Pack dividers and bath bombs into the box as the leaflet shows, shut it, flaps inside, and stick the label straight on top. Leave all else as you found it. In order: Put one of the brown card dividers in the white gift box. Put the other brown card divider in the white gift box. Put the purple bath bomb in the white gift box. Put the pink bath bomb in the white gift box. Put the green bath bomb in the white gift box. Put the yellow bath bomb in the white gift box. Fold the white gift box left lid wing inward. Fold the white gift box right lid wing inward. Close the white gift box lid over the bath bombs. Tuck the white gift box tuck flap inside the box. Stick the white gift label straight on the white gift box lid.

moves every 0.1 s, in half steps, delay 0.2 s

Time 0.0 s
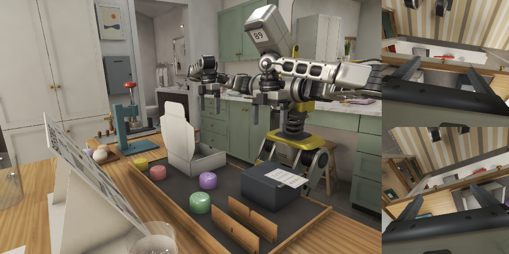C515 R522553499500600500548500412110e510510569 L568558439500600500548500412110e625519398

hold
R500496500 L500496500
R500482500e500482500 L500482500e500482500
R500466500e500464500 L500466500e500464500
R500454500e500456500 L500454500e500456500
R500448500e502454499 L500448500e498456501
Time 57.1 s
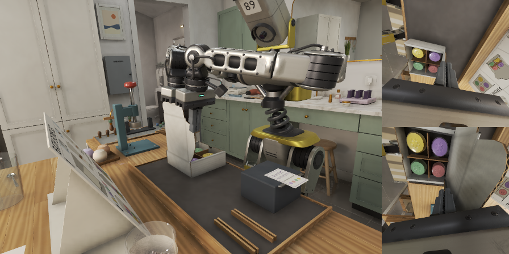C515 R485550445484598510444500417002e488489511 L502550412489598516418500443002e574509379

R510500520500438500500
R509500527500422500500 L501500502500498500500
R504500531500414500500e489504559 L504500505500482500500
R499500534500412500500e492502562 L510500511500462500500
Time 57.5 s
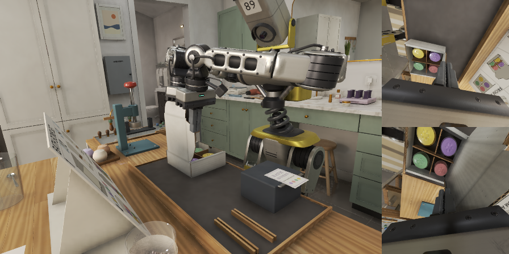C515 R486550448482598504475499403002e486489516 L502550413489598516417500444002e574509379

R493500532500412500500 L515500517500438500500
R490500529500416500500 L517500525500420500500e513492491
R488500521502434499500 L515500531500410500500e504486498
R491500513502454499500 L510502533503408501500e492488506
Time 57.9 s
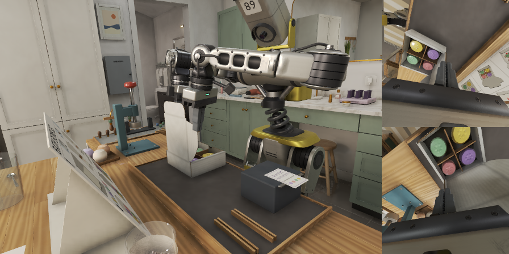C515 R486550455483598491540499408002e484491530 L505550415484598510443499418002e576509378

R495500507500476500500 L503502534503408501500e480490514
R499496503500492500512 L497500535500406500500e468490525
R500476500 L493502535500406500500e460488533
R495454504500494500500 L487502533501408502500e457488539
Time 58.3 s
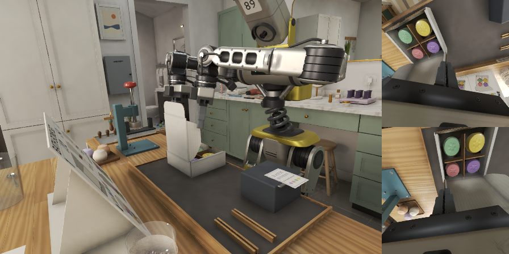C515 R484550458486598487565499424007e483493537 L507550422481598498509499400002e575506379

R474444528498470501500 L481500529503408501500
R450450553498442501518 L475500526502408499500
R428460549496426502500 L472500520500408500500
R415472526495418503500 L470502517499410503500
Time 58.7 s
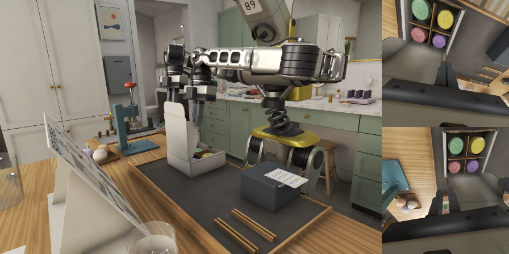C515 R480540462487598484576499435028e484491541 L504550429487598486571500430002e565503387

R429478482495414503500e495506480 L469502509501412502500e467496545
R454480442495412503500 L467500505501414502500e468492549
R482484435495408503500 L474502502499428503500
R500492451496410502500 L482502500498448501500
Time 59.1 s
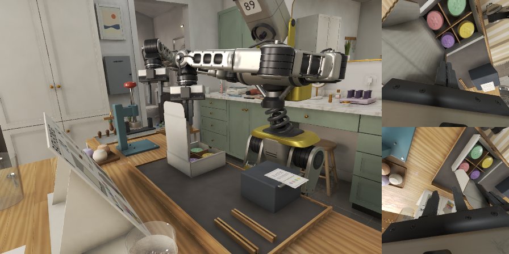C515 R465534463499597475600499492032e485494547 L497550432499598481600499490002e557503398

R508496467496426502500 L488502499500472500500
R509498478496446500500 L496502500
R505500488497470499500 L505502502500514500500
R501500497 L513502503498534501500
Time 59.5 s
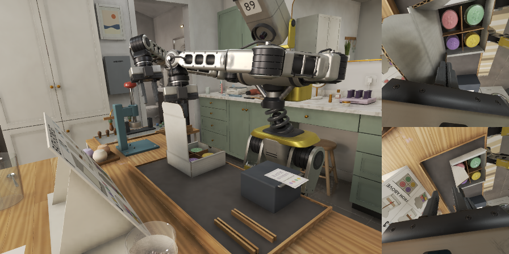C515 R465532453514596476587500550032e483495533 L494550432504598482597500522002e553503405

L521502501500558500500
L528502498499576498500
L531502491499586498500e531498454
L530502488500590500500e536496451
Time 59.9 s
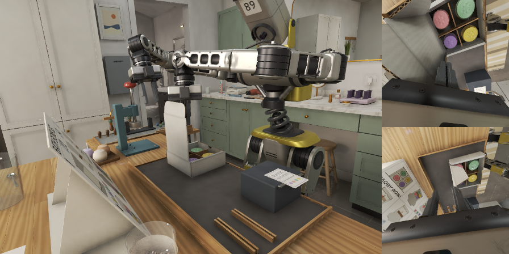C515 R465532453516596477582500557032e483496530 L497550432498598481600501491002e555503401

L527502482500588500500
L523502478499584498500
L516502479499570498500
L510502484500550500500
